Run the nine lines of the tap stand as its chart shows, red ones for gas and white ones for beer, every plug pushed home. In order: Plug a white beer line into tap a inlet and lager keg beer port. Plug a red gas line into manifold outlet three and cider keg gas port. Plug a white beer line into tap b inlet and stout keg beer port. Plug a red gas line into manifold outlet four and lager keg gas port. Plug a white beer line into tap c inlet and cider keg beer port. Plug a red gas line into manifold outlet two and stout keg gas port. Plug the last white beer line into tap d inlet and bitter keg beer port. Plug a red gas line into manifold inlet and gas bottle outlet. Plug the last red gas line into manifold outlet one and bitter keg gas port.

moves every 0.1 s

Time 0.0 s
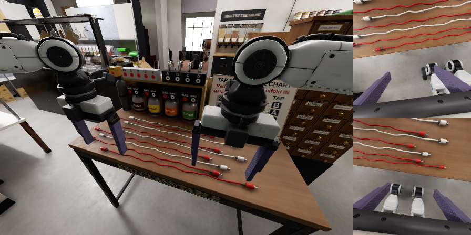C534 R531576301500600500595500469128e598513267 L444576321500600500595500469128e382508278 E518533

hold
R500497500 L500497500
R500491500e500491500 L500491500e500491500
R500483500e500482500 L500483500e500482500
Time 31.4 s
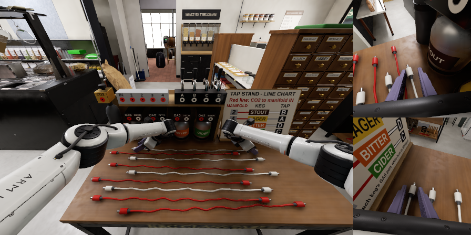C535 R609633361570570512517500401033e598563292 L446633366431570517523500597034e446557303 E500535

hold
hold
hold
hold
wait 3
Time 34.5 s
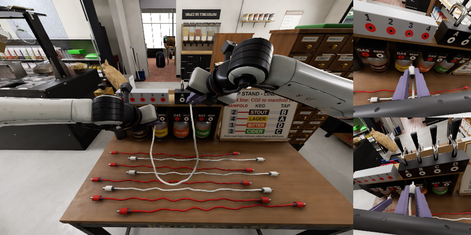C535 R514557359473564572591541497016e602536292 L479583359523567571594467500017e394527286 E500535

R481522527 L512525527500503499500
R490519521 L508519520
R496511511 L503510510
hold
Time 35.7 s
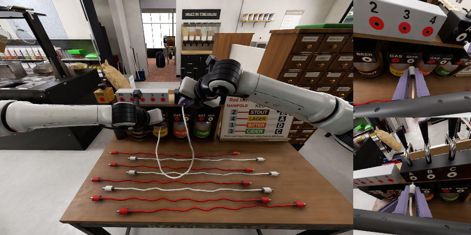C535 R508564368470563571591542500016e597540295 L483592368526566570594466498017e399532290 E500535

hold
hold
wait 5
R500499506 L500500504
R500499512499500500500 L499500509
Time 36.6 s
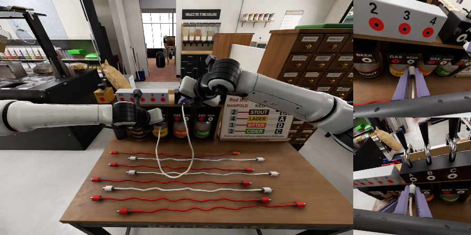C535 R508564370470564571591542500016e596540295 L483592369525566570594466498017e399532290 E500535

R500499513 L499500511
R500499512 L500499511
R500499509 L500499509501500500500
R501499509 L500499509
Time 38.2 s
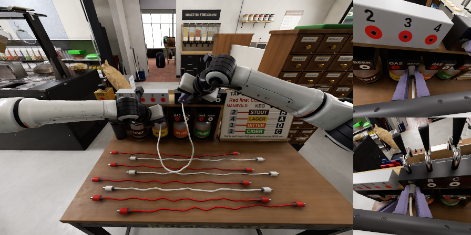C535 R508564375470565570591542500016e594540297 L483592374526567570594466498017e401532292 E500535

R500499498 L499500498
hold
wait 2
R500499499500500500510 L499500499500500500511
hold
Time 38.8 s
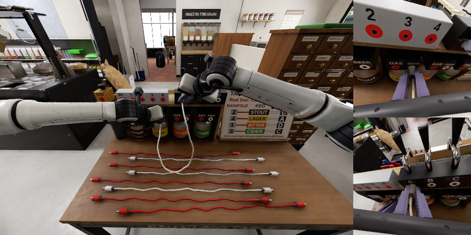C535 R508564374470564570591542501016e594540296 L483592374526566571594466497017e400533291 E500535

R500499498
hold
L500499498
hold
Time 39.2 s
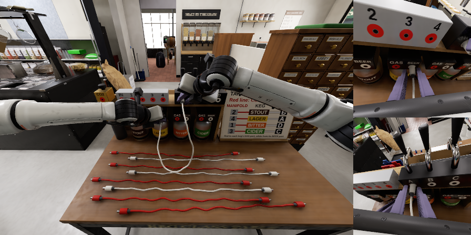C535 R508564374470564571591542501026e595540296 L483592374526566571594466497028e400533291 E500535

R503495494 L498496491
R507484482 L493490476e486491489
R515477472500502499500 L488483462500498500500e479487483
R524478467500506498500 L486479454500496500500e479487481
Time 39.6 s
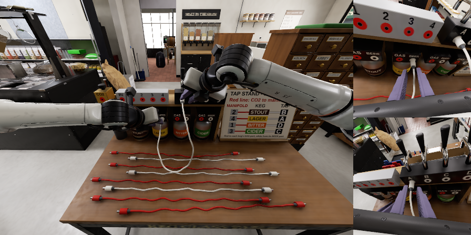C535 R513557365472564572591541499026e599537294 L479586362525566571594466499028e395530287 E500535

R532486469499510497500 L485478454500492500500
R538496473498514496500 L485478456499486500500
R541504478498516495500 L486480461499483500503
R541510482498517495500 L485485469499481501500
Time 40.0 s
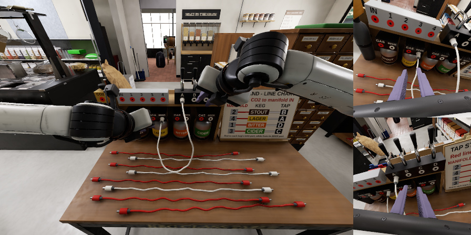C535 R529555354491566575591536480026e605532290 L472577343510566575592465518028e391524283 E500535

R540515487497518495503 L482492480498480502500
R539519491497518495500 L480499488497481503500
R539522493497517495500 L478503495496481503500
R539525495496517495500 L477507501496481504500e517493510
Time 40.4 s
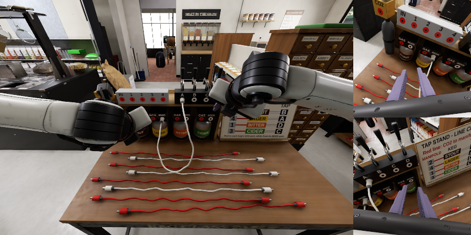C535 R546564350514569571585529455029e608533288 L463577339487569571584470545031e398520286 E500535

R538527497496517496500 L476510504496481504500
R536529498495517496500e503501498 L474512505496481503500
R535529499496517496500e502497498 L472514506495481503500
R533528499496517496500e499495500 L471514508495482503500
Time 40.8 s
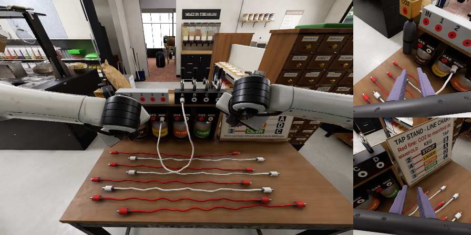C535 R562576349535571561572521434029e610534286 L452582342464572559569478569031e403520290 E500535

R531530499496517496500e498492501 L470516509495482503500
R529530500496517497500e495494503 L469519509496482503500
R527530501496516497500e494502505 L469521510496482503500
R526531501496516497500e489502508 L468523511495482503500
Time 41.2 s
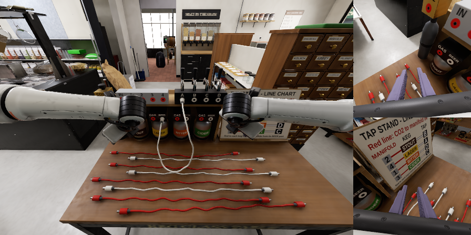C535 R574590349552572545554513417029e608533288 L438591346447574542548486586031e405524292 E500535

R523533502496517497500e487505510 L468524512496482502500
R518533503496517497500e484511512 L469526512496482502500
R510536504495516497500e476513516 L473530512496482503500
R502538507495516497500e465512520 L477535513496483503500
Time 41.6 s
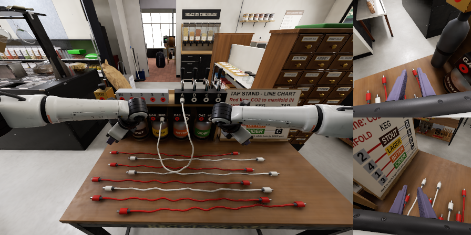C535 R581605351565572525531505405029e600536293 L426603351435574520522494597031e409531296 E500535

R494539510496515497500 L482540514496484503500
R489541511497514498500 L487545514496485504500
R491538508498510499500 L492543511497488503500
R498531505499505500500 L493535507499494502500
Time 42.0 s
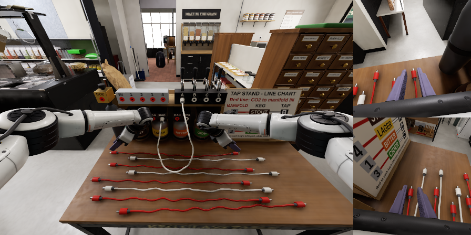C535 R578622355571570508512499401029e582546300 L420621356430571500501501600031e422545301 E500535

R503520502 L494522503
L498510501
hold
hold
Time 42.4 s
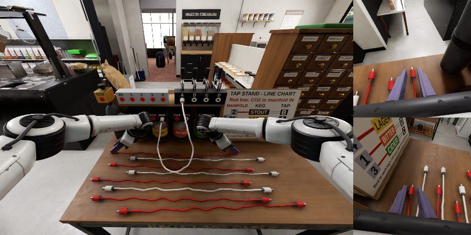C535 R579625355570571508512499401029e581550301 L419626357429570501502500600031e424549302 E500535

hold
hold
hold
L501499501
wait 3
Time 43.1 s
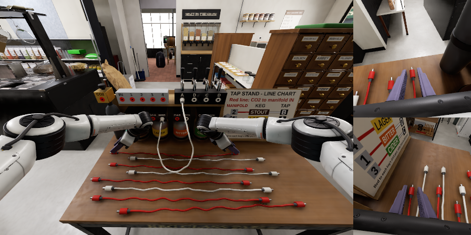C535 R579625355570571508512500401029e581549301 L419625357429571501502500600031e424549302 E500535

R503511501 L497510499500502500500
R506520501501499500500 L495519498500503499500
R505521501 L496521498
R502516500 L498515499500501500500
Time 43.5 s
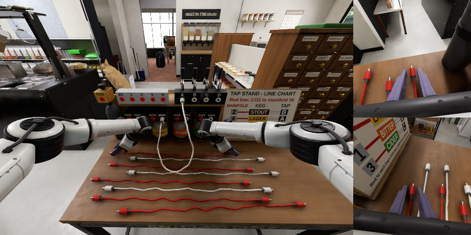C535 R580631355570571509513500401029e581553300 L418631356430571503504500600031e423551301 E500535

R500509500 L500508500
hold
L500502500
R500502500500500500470 L500502500500500500469
hold
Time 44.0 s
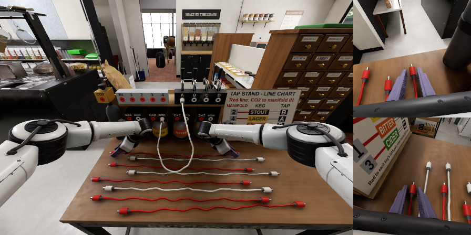C535 R580633356570570510513501401029e580554301 L418633356429571503505500600031e423553301 E500535

hold
hold
R500502501499500500500
hold
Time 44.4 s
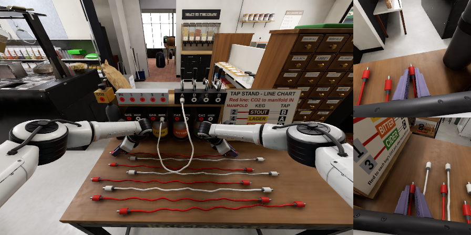C535 R580633356570570510513500401016e580554301 L418633356429571503505500600016e423553301 E500535

hold
hold
R498487499501498502500 L501485499500502499500
R496471498501496504500 L503468497501505499500
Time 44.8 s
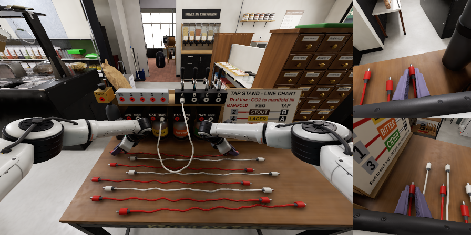C535 R580629355569571512516501401016e582552300 L418629355430571505507499600016e422551300 E500535

R493460494502492506500 L506455493502509498500
R490461491502489508500 L509452490503514497500
R488463491503487509500 L513453491503516497500
R488465491502486509500 L517455492503516498500
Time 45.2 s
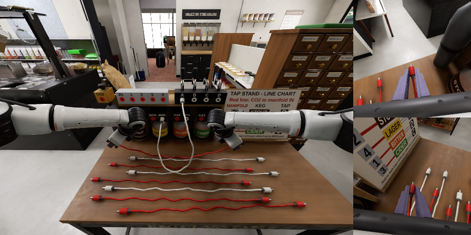C535 R575613352556578527533508406016e596540296 L423609352436573524528494596016e409536296 E500535

R487467491502485507500 L521456494503516498500
R487468492503485505500 L523457496503517498500
R486470492505485504500 L524458497503517498500
R485473492505485503500 L525460498503517498500
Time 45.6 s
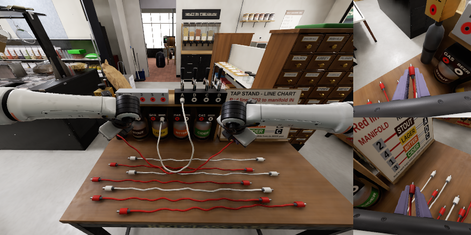C535 R569599348542580543553517417016e607533288 L433590350447573543552487585016e403525291 E500535

R483475493506485501500 L525461498503517498500
R481477493506485500500 L524462498503517498500
R477478493506485500500 L523464498503517498500
R475481492506485501500 L523466498503517497500
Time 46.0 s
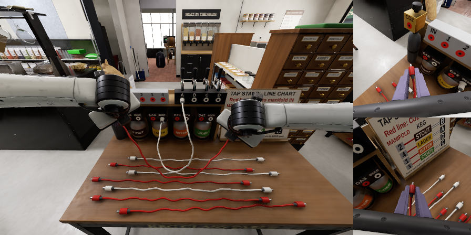C535 R560589345530575559570525433016e611529284 L444574349463572559572482567016e398518286 E500535

R474483493506484501500 L521468498504517497500
R473485494506484501500 L520470497504517498500
R473486495506484501500 L519473498503517498500
R475489497505484501500 L519475499503517497500
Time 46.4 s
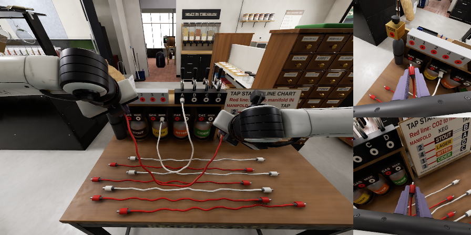C535 R548582342513570571584531454016e613527282 L452561348482570569586476546016e393514280 E500535

R478493501504484501500 L519479501503517496500e486498486
R481497506504484502500 L519482504502518496500
R485503512502483502500 L520486507501518497500
R488508518501483501500 L521491511502517497500
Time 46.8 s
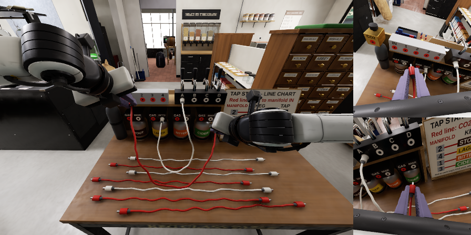C535 R541582346494567574591534478016e617529279 L461554350505568573593471521016e388515275 E500535

R490511524501483500500 L523497517502517496500
R491514529500484500500e505507496 L523505522501517496500
R490515535500488500500e497506505 L521515528500513497500
R489516537500492501500e488506513 L518523532500507498500
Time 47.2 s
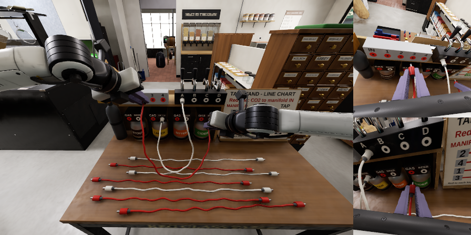C535 R536588359479567571594534497016e618533278 L470558361523567571594466501016e388520278 E500535

R490514532 L513524529501503499500
R493510524500499500500 L508519521
R496505512 L503510510
hold
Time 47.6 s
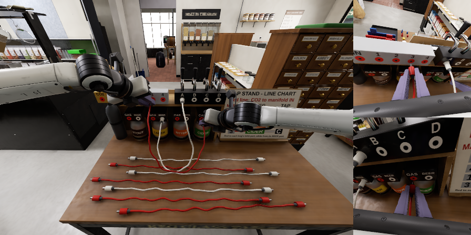C535 R534592368477567571594534499016e614534283 L474564368525566571594466499016e392524283 E500535

hold
hold
R500500501
hold
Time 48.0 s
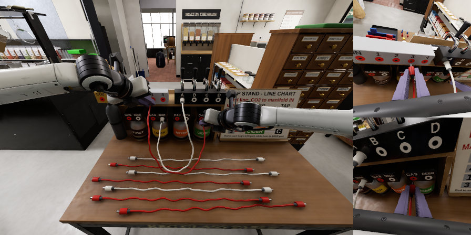C535 R534592368477567571594534499016e614534283 L473564368525566571594466499016e392524283 E500535

hold
hold
hold
hold
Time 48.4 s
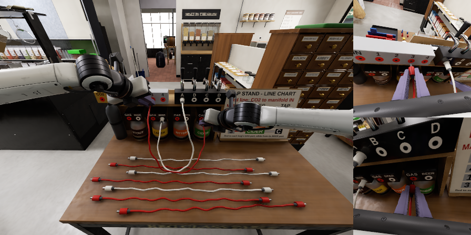C535 R534592368477567571594534499016e614534283 L473564368525566571594466499016e392524283 E500535

hold
hold
R500499505 L501500505499500500500
R500499510 L501500511
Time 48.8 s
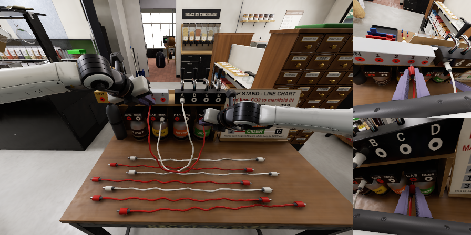C535 R534592369477566571594534499016e613534283 L474564369525566571594466499016e392524284 E500535

R500500512 L500500513
R500500511500500501500 L500500511
R500499508 L499499509
R500499508 L499499509
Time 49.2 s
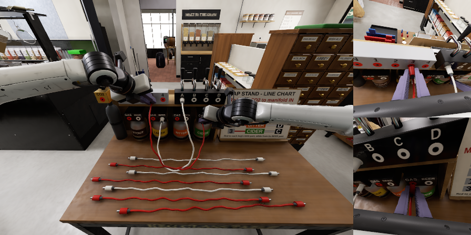C535 R534592373477567570594534499016e612534285 L474564373525567569594466499017e394524286 E500535

R500499507 L499499507
hold
hold
R500498508 L498499510
R500498512 L498498513
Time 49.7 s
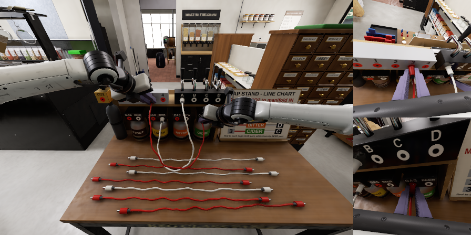C535 R534592374476568570594534499016e611534286 L474564374525568569594466499017e395524286 E500535

R500498514502500500500 L498499514
R500499514 L498499514
R500498511
R501498510 L499498512
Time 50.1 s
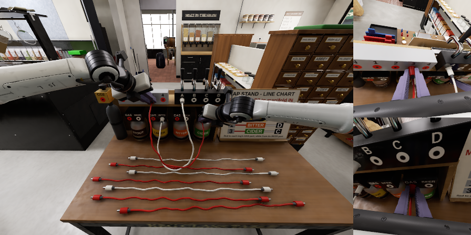C535 R534592376476568570594534499016e610534287 L474564375525569568594466499017e395524287 E500535

R500499504 L499499506
R500499498 L499500500
R500499497 L499500499e496497496
hold
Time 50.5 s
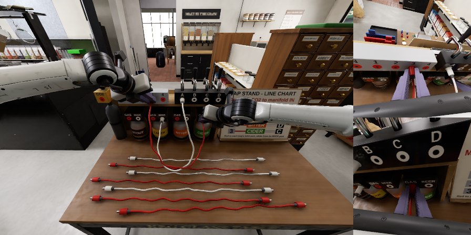C535 R534592374477566571594534499016e612534285 L474564374525567570594465499017e394523285 E500535

hold
R499499498500500500511 L499500500500500500511
hold
hold
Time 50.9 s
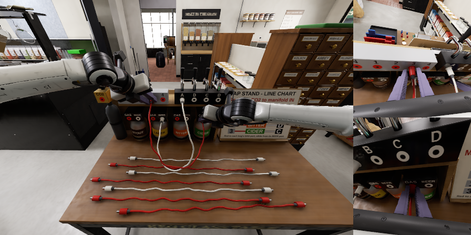C535 R534592374477566571594534499018e611534285 L474564374526567570594465499027e394523285 E500535

L500500499
hold
R501501500
R501500497 L500499499
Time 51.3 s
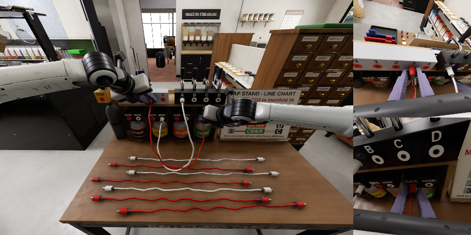C535 R534591374476566571594534499027e612534285 L474564374525567570594465499028e394523285 E500535

R505494483 L498493492
R510486468 L494485484
R513481458500504500500e519489479 L492480476500499500500
R513479455500508500500 L490481472500498501500
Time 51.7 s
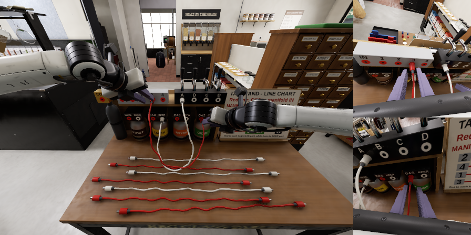C535 R538585359479566572594535496027e618532278 L471558366525567570594466500028e391521281 E500535

R513480458499513500500 L487490470500495502500
R513482463499517500500 L485500468500492503500
R513487471499519499500 L485510469500490504500
R514492479498520498503 L485518471499489505500
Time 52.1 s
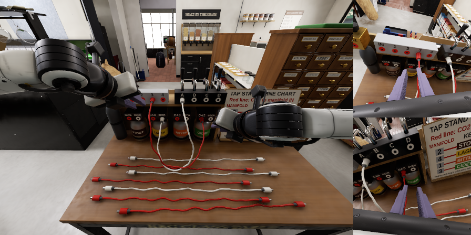C535 R544578344498566575590534473027e619528276 L465559353513567573595470511028e386519276 E500535

R517498487498520497500 L486523474499488506500
R520503492497519497500 L487526476499488505514
R522507497497519497500e485493512 L488529478498488505500e509497509
R523510500496519497500 L488530481498488505500
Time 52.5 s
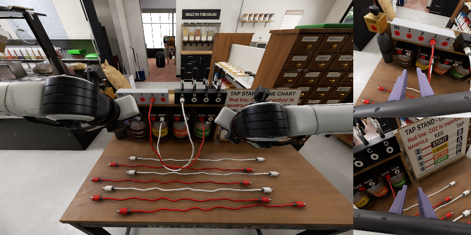C535 R553580342521569569579529447030e613524282 L459570342494568573593478529029e388519278 E500535

R525512502496518496500 L489532483498488505500
R526513503495518496500 L490534485498488505500
R528514503495518497500 L491535488498488504500
R529516503496518497500 L491535490498488504500
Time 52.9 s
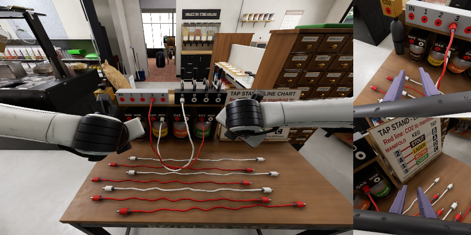C535 R564586343542572556563521425030e608525286 L454585336477569568588484546042e396521285 E500535

R531518503496518497500 L491535493498488504500
R533520503496518497500 L492536496498488504500
R534521504496518497500 L493536499497488504500
R535524504495518497500 L493535502497488504500
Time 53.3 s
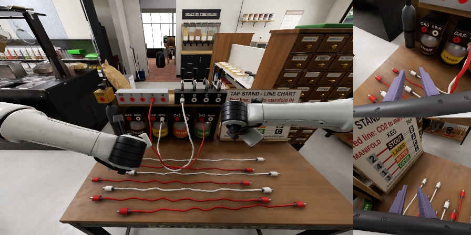C535 R579595344558573537541513410030e606530288 L451601335461570560578491561042e405529294 E500535

R536526504495518497500 L494533507497488503500
R536527504496518497500 L495532512497488503500
R536530503496517498500 L496529517497488502500
R536532503496517498500 L496527521496489501500
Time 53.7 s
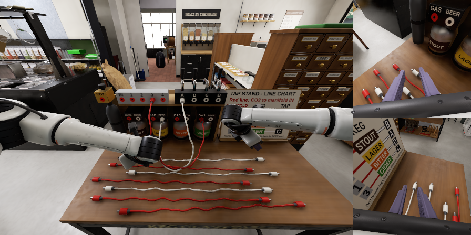C535 R595608346568572514515505401030e605537290 L449614341447570548566498575042e414538299 E500535

R534536502496516498500 L496526519497491501500
R530539501496514498500 L496524516498494501500
R521535500498508499500 L496520510499497500500
R513527500499503500500 L497515505
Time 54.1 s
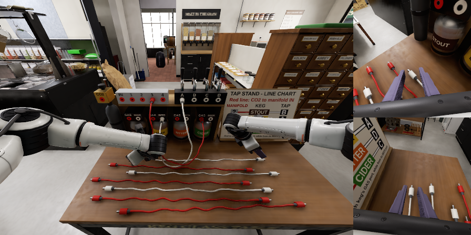C535 R606623346571571498497500400030e601546292 L447624347443571541559501581042e420544301 E500535

R505515500 L498509501
hold
R499500500501499500500
hold
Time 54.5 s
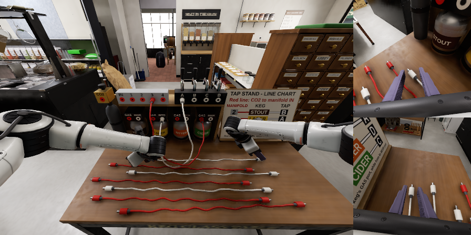C535 R607626346571571498497500400030e601548293 L447626347443571542559500581042e420545301 E500535

hold
R503509501 L495509504500502500500
R505519501500499500500 L490517507501504500500
R503520500 L492519505
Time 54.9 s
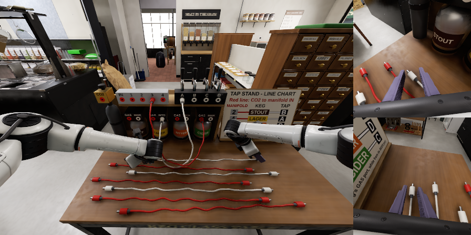C535 R608631346571571499498500400030e601550292 L444630349445571544562500578042e418547300 E500535

R501514500500499500500 L498516501500501500500
R500508500 L501509500
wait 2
R500501500500500500470
hold
